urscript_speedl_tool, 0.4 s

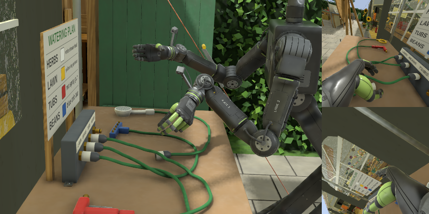R -40 290 1824, -14 -16 -98, -99 3 14, 96, tips 15 -12 123, 21 106 124, 4 106 125, -13 107 122, -28 104 102. L 18 488 1409, -73 68 -7, -9 0 100, 48, tips 14 -16 124, 24 -78 125, 6 -79 125, -10 -41 66, -21 -39 59. Camera 600, 1 28 96, 100 -3 0

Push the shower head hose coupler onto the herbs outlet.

speedl(in_tool([0.000, 0.000, -0.001, 0.00, 0.00, 0.00]), a=5) # right
rq_move(0) # right
set_thumb([0.000, 0.000, 0.000]) # right
set_index([0.000, 0.000, 0.000]) # right
set_middle([0.000, 0.000, 0.000]) # right
set_ring([0.000, 0.000, 0.000]) # right
set_little([0.000, 0.000, 0.000]) # right
speedl(in_tool([-0.148, -0.002, -0.003, 0.03, 0.06, -0.02]), a=5) # left
rq_move(128) # left
set_thumb([0.000, 0.000, 0.000]) # left
set_index([0.000, 0.000, 0.000]) # left
set_middle([0.000, 0.000, 0.000]) # left
set_ring([0.000, 0.000, 0.000]) # left
set_little([0.000, 0.000, 0.000]) # left
